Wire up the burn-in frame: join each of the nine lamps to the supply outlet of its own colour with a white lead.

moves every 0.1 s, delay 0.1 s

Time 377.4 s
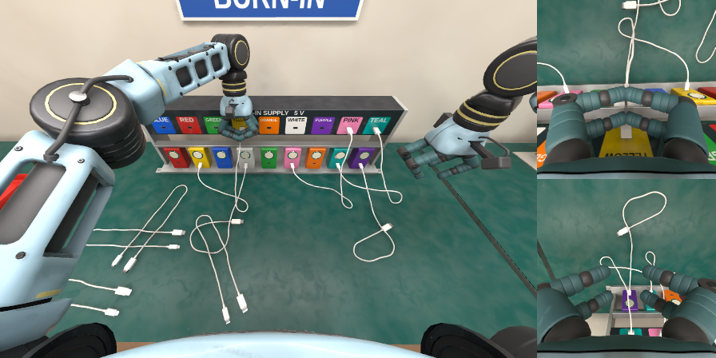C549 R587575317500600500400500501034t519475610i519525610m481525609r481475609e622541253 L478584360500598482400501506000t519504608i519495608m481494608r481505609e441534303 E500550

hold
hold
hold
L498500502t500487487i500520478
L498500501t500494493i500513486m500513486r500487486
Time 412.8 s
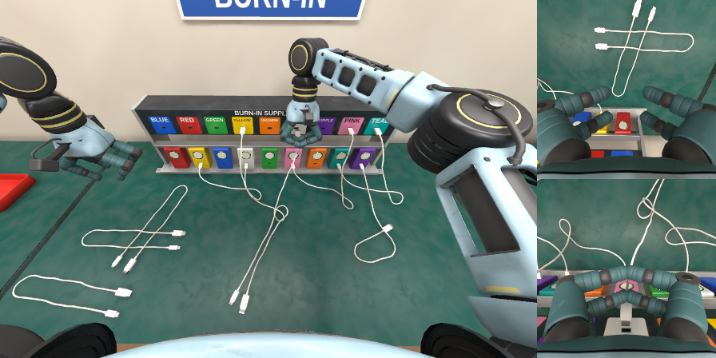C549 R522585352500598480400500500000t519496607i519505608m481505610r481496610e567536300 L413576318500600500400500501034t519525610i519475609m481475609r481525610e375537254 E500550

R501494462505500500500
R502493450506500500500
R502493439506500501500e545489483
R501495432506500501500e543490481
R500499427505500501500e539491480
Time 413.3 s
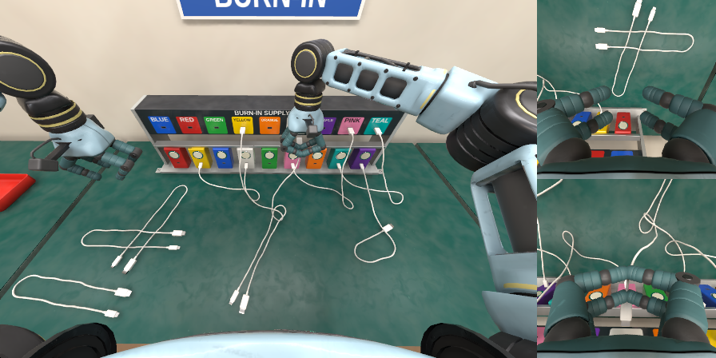C549 R522582336501599488400501500000t519496607i519505608m481505610r481496610e583532295 L413575318500600500400500501034t519525610i519475609m481475609r481525610e374537254 E500550

R500506427505500500500
R501522436505500500500
R501539447505500500500
R501555463505500501500
R501564477504500501500e507522502
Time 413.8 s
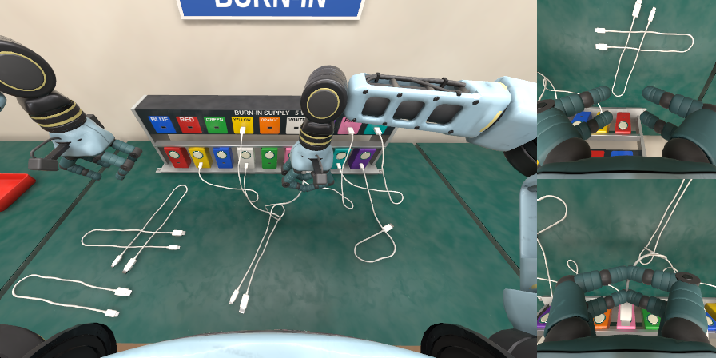C549 R521589313501600497400501500000t519496607i519505608m481505610r481496610e594533290 L413575319500600500400500501034t519525610i519475609m481475609r481525610e375537255 E500550

R501565488503500501500e501523505
R501561493
R501551496
R501539498
R501525499
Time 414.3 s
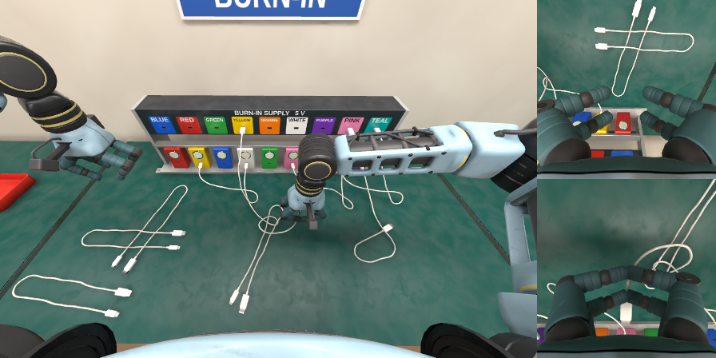C549 R521611309500600500400500501000t519496607i519505608m481505610r481496610e594540291 L413576319500600500400500501034t519525610i519475609m481475609r481525610e374537254 E500550

hold
hold
hold
hold
hold
Rt500513488i500480479m500480476r500519476
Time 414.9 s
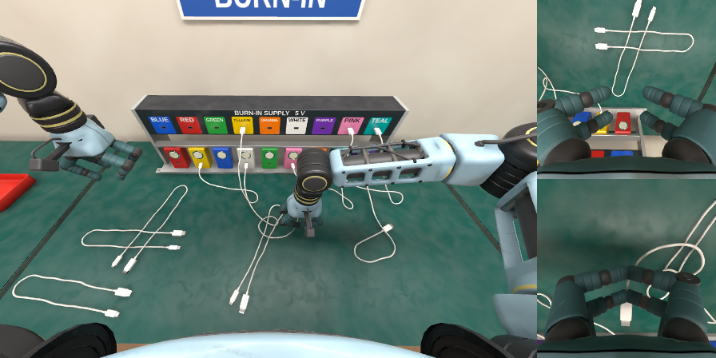C549 R521618309500600500400500501000t519496607i519505608m481505610r481495610e593543292 L413576319500600500400500501034t519525610i519475609m481475609r481525610e374537255 E500550

Rt500502495i500491490m500491487r500509487
Rt500487501i500510499m500509497r500490497
Rt500482502i500519501m500520500r500480500
Ri500519503m500522502r500478502
Rt500489501m500515502r500485502
Rm500506501r500494501
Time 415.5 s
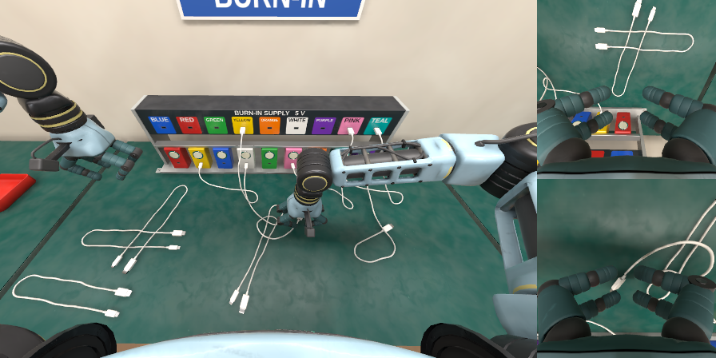C549 R521618309500600500400500501025t519479609i519521609m481522609r481478609e593543292 L413576319500600500400500501034t519525610i519475609m481475609r481525610e374537255 E500550

Rt500497500i500503500
hold
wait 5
R501497499
R501490499
R501482499
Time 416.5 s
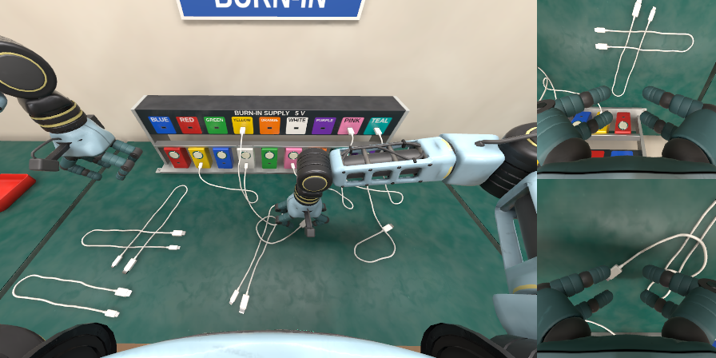C549 R521618309500600500400500501034t519475609i519525609m481525610r481475610e593543292 L413576319500600500400500501034t519525610i519475609m481475609r481525610e374537255 E500550

R500472499
R500466499
R501464499
R501468499e501484496
R501475499
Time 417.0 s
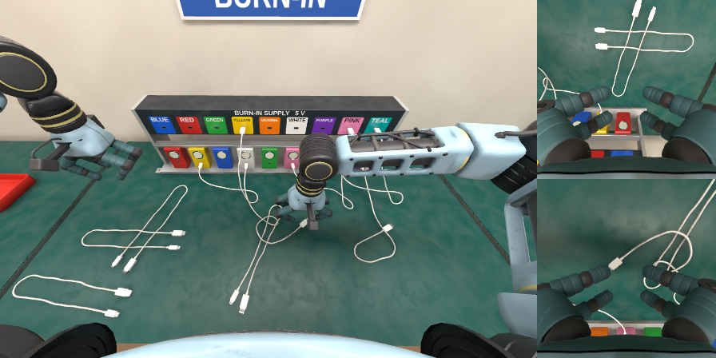C549 R521606309500600500400500501034t519475609i519525609m481525610r481475610e595538290 L413576319500600500400500501034t519525610i519475609m481475609r481525610e374537255 E500550

R501482499
R500489499
R500493499
hold
hold
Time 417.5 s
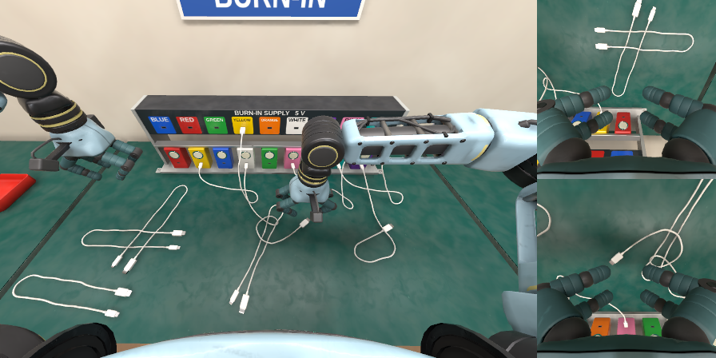C549 R521601309500600500400500501034t519475609i519525609m481525610r481475610e595536290 L413576319500600500400500501034t519525610i519475609m481475609r481525610e374537255 E500550

hold
hold
R500503498500505500500
R499507497499512500500
R497511495499520500500
R496515493498527500500
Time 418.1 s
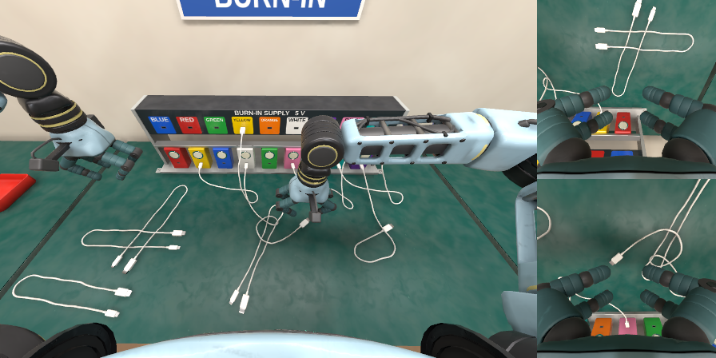C549 R521601308500600500400500505034t519475609i519525609m481525610r481475610e595536290 L413576319500600500400500501034t519525610i519475609m481475609r481525610e374537255 E500550

R495518492498533501500
R495521491498537501500
R495524491499539501500e496507504
R496525492499539501500e495508504
R498526494499535501500e497508503
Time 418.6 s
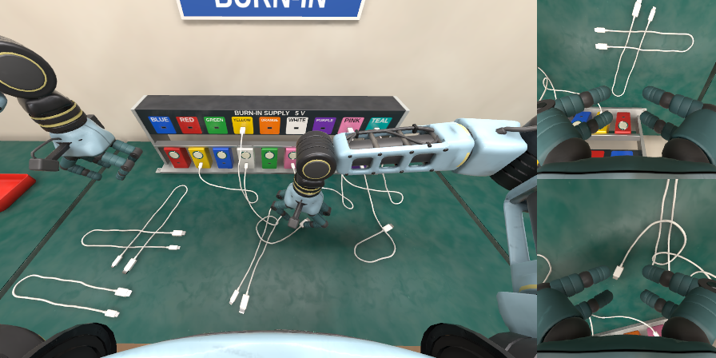C549 R519609305499600497414500550034t519475609i519525609m481525610r481475610e592539292 L413576319500600500400500501034t519525610i519475609m481475609r481525610e374537255 E500550

R501524497498529502500
R504521500499519501500
R506517502
R505511502
R504506501
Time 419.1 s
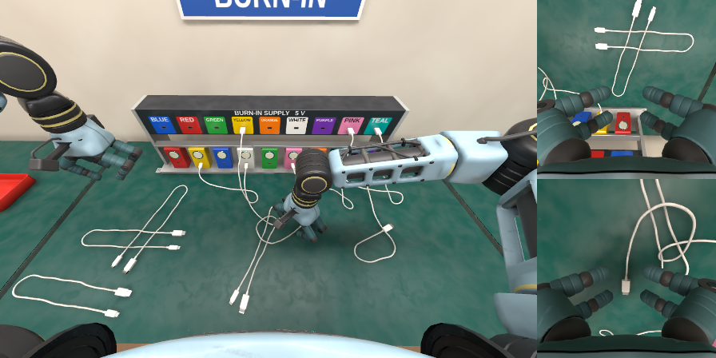C549 R519618305497600496433501575034t519475609i519525609m481525610r481475610e593542292 L413576319500600500400500501034t519525610i519475609m481475609r481525610e374537254 E500550

R502503500
hold
hold
hold
R500509499499502502500t500505500i500495500m500496500r500504500
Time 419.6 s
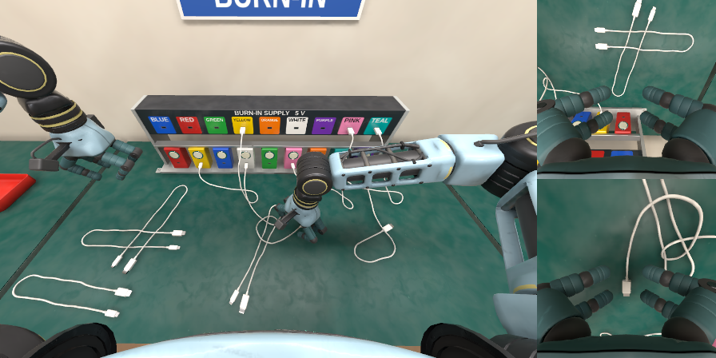C549 R520619305497600496434501575034t519475609i519525609m481525610r481475610e593543292 L413576319500600500400500501034t519525610i519475609m481475609r481525610e374537255 E500550

R499517498498503503500
R499523498498503504500t500505500m500496500r500504500
R499523499498502504500t500505500i500495500m500495500r500506500
R500520499498501503500t500502499i500497498m500497498r500503498
R500516499t500506496i500490494m500490494r500510494
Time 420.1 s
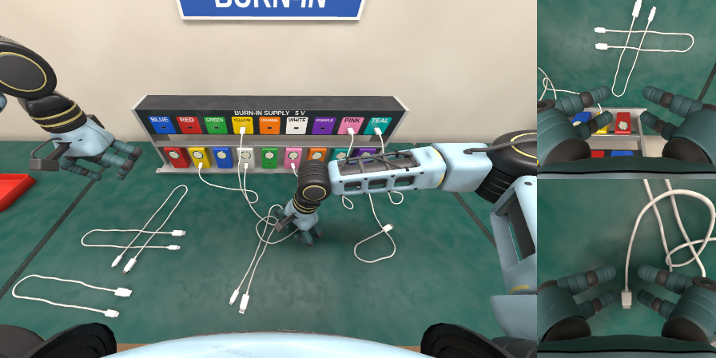C549 R519626305493600494436500577021t519482609i519519609m481520609r481480610e594546292 L413576319500600500400500501034t519525610i519475609m481475609r481525610e374537254 E500550

R501511499t500502499i500496498m500496498r500504498
R501508499t500505497i500493496m500492496r500508496
Rt500498502i500503503m500502503r500498503
Rr500497503
hold
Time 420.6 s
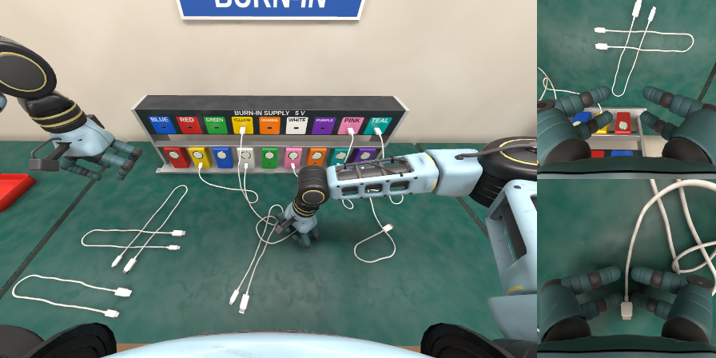C549 R519630305492599493436500577014t519484608i519515607m481515607r481486608e593549292 L413576319500600500400500501034t519525610i519475609m481475609r481525610e374537255 E500550

hold
Rr500497502
Rm500502502
Rt500504500i500495500m500497501r500503501
R501500499m500496501r500504501
R501499499t500505501m500496501
Rt500505500i500495500m500495500r500505500
Rt500505500i500495500m500495500r500505500
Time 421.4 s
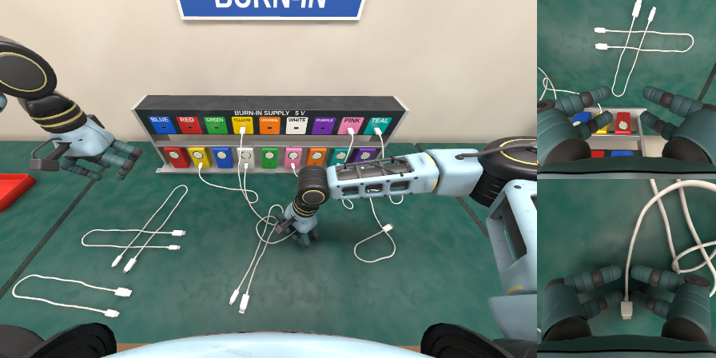C549 R519630305492599493436500577008t519488609i519512609m481512609r481488609e593549292 L413576319500600500400500501034t519525610i519475609m481475609r481525610e375537255 E500550

Rt500505500i500495500m500495500r500505500
Rt500505500i500495500m500495500r500505500
Rt500501500i500499500m500499500r500501500
Rt500503498i500496497m500495497r500505497
Ri500495497
